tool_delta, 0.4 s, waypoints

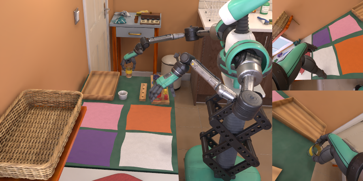R -46 913 1803, -1 100 -1, -100 -1 10, 41, tips 15 17 124, 24 73 125, 6 74 125, -10 41 57, -22 41 52. L 132 747 1187, 0 100 0, 98 0 20, 96, tips 15 12 123, 21 -106 124, 4 -106 125, -13 -107 122, -28 -104 102. Base. Camera 1782, 0 52 86, 100 -1 0

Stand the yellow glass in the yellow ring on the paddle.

R524486468500500500485t500518496i499490498m500491498r500501499l500501499 L500500500 B500500500
